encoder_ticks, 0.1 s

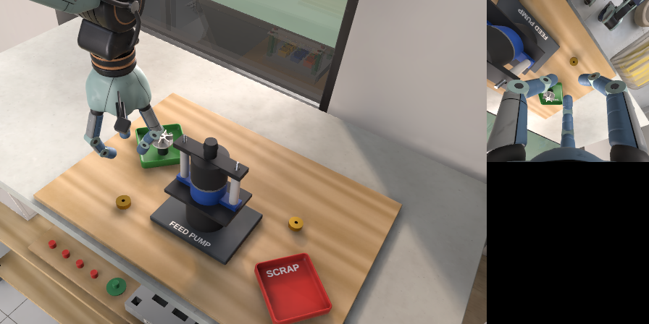R joints 5 5 110 2 54 -106, 403 -37 180, 1 0 -100, -17 99 0, 38, tips 0 -27 146, 23 14 146, -24 13 146. Torso joints 166. Camera -19 -392 689, 67 24 -71, 41 -91 9
2109,2100,3300,2066,2659,843,38,0,-27,146,23,14,146,-24,13,146,166

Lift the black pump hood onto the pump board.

2163,2098,3238,2076,2725,843,38,0,-27,146,24,14,146,-24,13,146,166
